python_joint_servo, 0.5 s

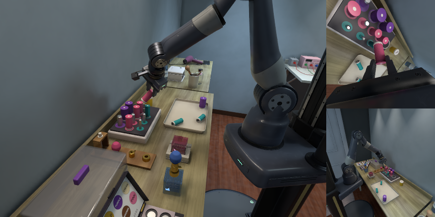R joints 19 30 97 -42 46 -28, 461 -252 997, 6 -53 -84, 59 -67 46, 30. Torso joints 528. Base. Camera 527 545 1344, -13 -87 -48, -99 13 4
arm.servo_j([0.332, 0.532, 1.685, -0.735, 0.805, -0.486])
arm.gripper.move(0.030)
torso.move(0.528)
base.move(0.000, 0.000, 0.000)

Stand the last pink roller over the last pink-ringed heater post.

arm.servo_j([0.211, 0.689, 1.444, -0.756, 1.109, -0.745])
arm.gripper.move(0.021)
